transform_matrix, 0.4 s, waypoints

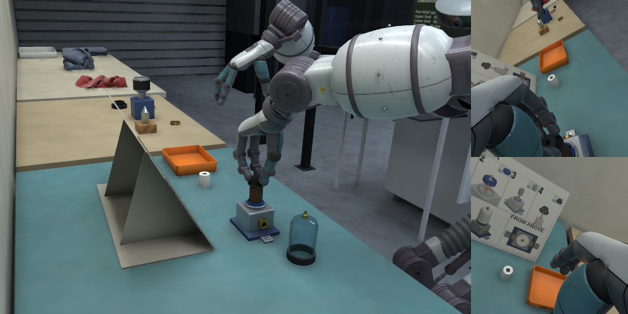R 747 -145 1031, 0 0 -100, 100 0 0, 119, tips 21 -14 152, 30 130 154, 6 130 155. L 771 185 935, -1 0 -100, -50 87 0, 16, tips 21 -39 153, 34 -74 154, 8 -77 154. Camera 966 1044 1293, -15 -93 -34, -99 15 4
right matrix: 0.000 1.000 -0.001 0.747 1.000 0.000 0.001 -0.145 0.001 -0.001 -1.000 1.031; gripper: 0.119; thumb: 0.021 -0.014 0.152; index: 0.030 0.130 0.154; middle: 0.006 0.130 0.155
left matrix: -0.868 -0.496 -0.010 0.771 -0.496 0.868 -0.004 0.185 0.011 0.002 -1.000 0.935; gripper: 0.016; thumb: 0.021 -0.039 0.153; index: 0.034 -0.074 0.154; middle: 0.008 -0.077 0.154

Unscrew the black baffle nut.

right matrix: 0.000 1.000 -0.001 0.748 1.000 0.000 0.000 -0.146 0.000 -0.001 -1.000 1.031
left matrix: -0.552 -0.834 0.006 0.772 -0.834 0.552 -0.002 0.185 -0.002 -0.006 -1.000 0.934; gripper: 0.002; thumb: 0.023 -0.056 0.147; index: 0.032 -0.065 0.151; middle: 0.008 -0.072 0.152
